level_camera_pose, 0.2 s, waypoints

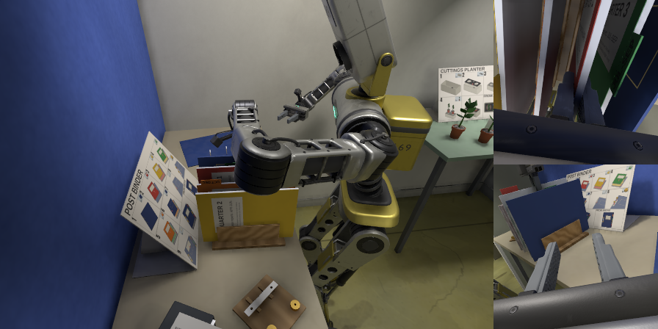R 158 546 1092, -63 0 -77, -77 0 63, 40. L -12 514 660, -1 100 0, -5 0 100, 7. Base. Camera 1540, -1 59 81, 100 2 0
R540636523437500423423500563040 L497629415499600500495500600007 B500500500

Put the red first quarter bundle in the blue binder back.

R539636523 L497615415499600500495500600000
